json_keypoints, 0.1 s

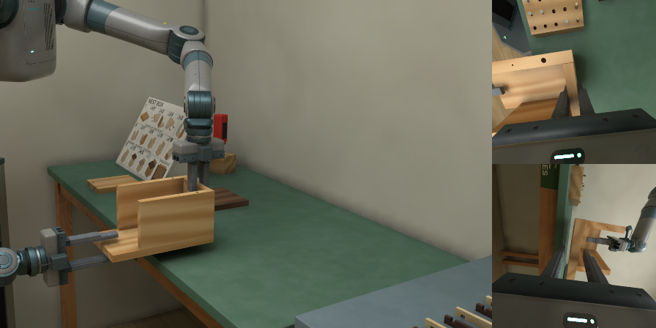R 386 -241 40, 79 61 1, 0 -1 100, 46. L 575 -104 119, -1 0 -100, 79 61 0, 17. Base. Camera 812 -1563 599, -8 97 -25, 100 9 3
{"right": {"points": [290.9, -313.7, 39.1, 386.1, -240.4, 7.0, 385.9, -240.8, 72.5]}, "left": {"points": [575.7, -104.4, 238.6, 589.7, -92.5, 118.6, 560.1, -115.4, 118.7]}, "base": [0.0, 0.0, 0.000]}

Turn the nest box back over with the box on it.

{"right": {"points": [328.0, -283.9, 39.4, 423.1, -210.5, 7.0, 423.1, -210.9, 72.5]}, "left": {"points": [577.1, -103.3, 241.7, 581.7, -98.3, 121.4, 565.9, -110.5, 122.0]}, "base": [0.0, -0.2, 0.000]}
